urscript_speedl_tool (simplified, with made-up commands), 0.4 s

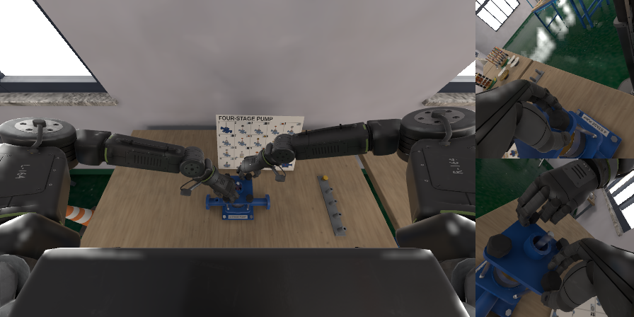R 44 561 274, 2 100 0, -100 2 7, 30, tips 9 18 104, 20 61 105, 5 61 105, -8 35 48, -19 35 43. L -44 562 193, -2 100 1, -95 -2 33, 31, tips 13 -18 104, 21 -62 106, 5 -62 106, -8 -35 48, -18 -35 44. Base. Head 0 57. Camera 1588, 0 84 54, 100 0 0

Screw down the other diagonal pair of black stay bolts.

right: speedl(in_tool([0.002, 0.002, 0.000, -0.02, -0.02, -1.84]), a=5)
right: rq_move(147)
right: set_thumb([0.006, 0.003, 0.001])
right: set_index([0.000, -0.002, 0.000])
right: set_middle([0.001, -0.003, 0.001])
right: set_ring([0.000, 0.000, 0.011])
right: set_little([0.002, -0.005, 0.011])
left: speedl(in_tool([0.002, -0.003, 0.001, 0.00, 0.01, -1.82]), a=5)
left: rq_move(150)
left: set_thumb([0.000, -0.006, 0.000])
left: set_index([-0.001, 0.007, 0.000])
left: set_middle([0.000, 0.006, -0.002])
left: set_ring([0.000, 0.001, 0.013])
left: set_little([0.000, 0.002, 0.008])
set_base([0.000, 0.000, 0.000])
set_head([0.00, 0.00])
